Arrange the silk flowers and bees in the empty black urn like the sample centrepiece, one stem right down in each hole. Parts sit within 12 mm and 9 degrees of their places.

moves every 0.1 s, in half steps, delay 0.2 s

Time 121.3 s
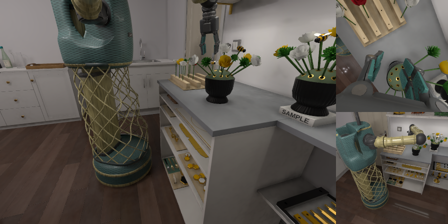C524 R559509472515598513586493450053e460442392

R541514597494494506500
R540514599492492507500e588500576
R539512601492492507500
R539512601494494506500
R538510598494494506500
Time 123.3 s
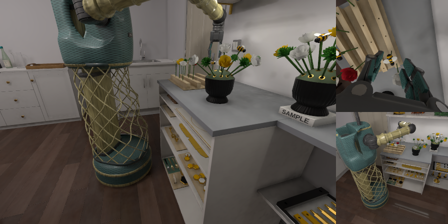C524 R583518531500600500593500462053e505442441

hold
R498520499
R497542498
R497554498
R498554499
R499546502
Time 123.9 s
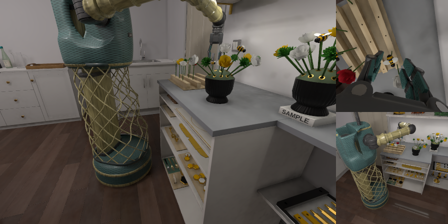C524 R583522531500600500593500462053e506444441

R499538502500500500475
R500522500
R500510500
hold
R498504499
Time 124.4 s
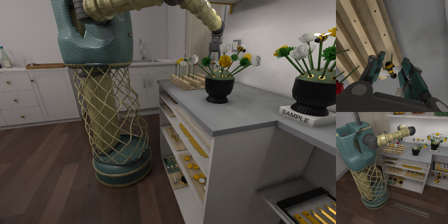C524 R583533531500600500593500462037e506449442

hold
hold
hold
R500504500500500500496
hold
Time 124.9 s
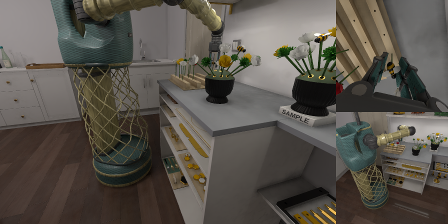C524 R583533531500600500593500462031e506449442

hold
R500480500
R500454500
R498438499
R496438495500502500500e493474492
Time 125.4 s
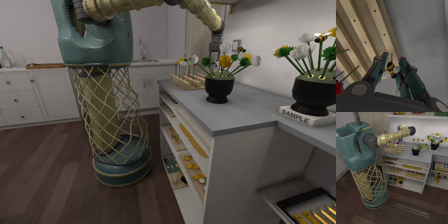C524 R583532530500600500593500462030e506448442

R490452481501512498500e484482475
R485464459501522494500
R473472434502532492500
R466472418505540491500
R463472412508544491500
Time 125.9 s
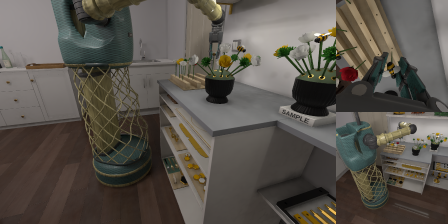C524 R580517524503600500588497452030e499440432

R463474412507544492500
R464476410507544492500e427494419
R465474408508544491500
R464476410509544492500
R464476410511542493500
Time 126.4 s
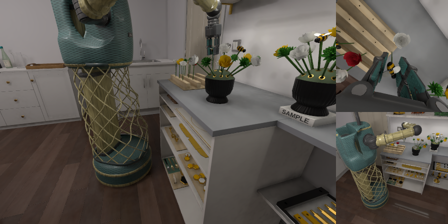C524 R570510499514599504560495420030e479436408

R464476410511542493500e413504434
R464476410511542493500e410508436
R465476408513542494500e410508444
R465476408513540494500e406510446
R464478410513538494500
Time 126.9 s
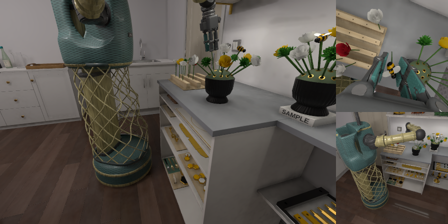C524 R560503474524597507522501403030e454437389

R466478411513538494500
R467480414514536496500
R468482415514534496500
R472486421512532495500
R474490432511528497500e433520480
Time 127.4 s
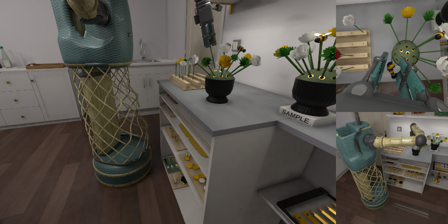C524 R552498451532594509490513401030e433439379

R482494448508522498500
R488496465505514499500
R494498483503508499500
hold
hold
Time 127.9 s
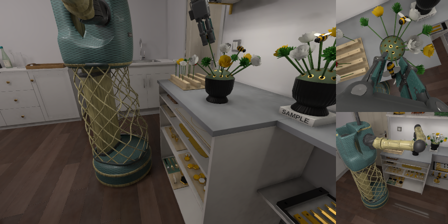C524 R545496433537592510468524408030e416443374

hold
hold
hold
R500498504
hold
R501498503
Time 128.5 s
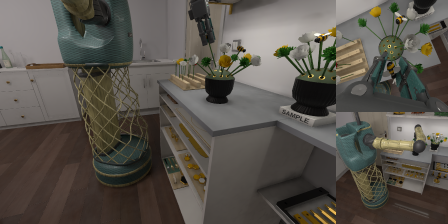C524 R545496433537592510467524409030e416443374

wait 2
R498504503
R495510504
R498518503
R502524504
R507528504
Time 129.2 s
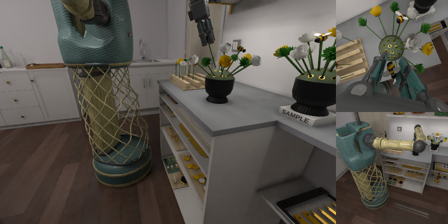C524 R545497434537592510467524409030e416444374

R510528503501500498500
R511530504
R510530503501500498500
R508524502
R506516501501500498523
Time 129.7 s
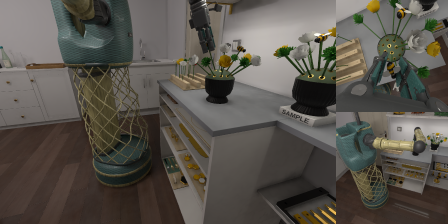C524 R547505434538592511467524409030e418446374

R499508502
R493504500
hold
hold
hold
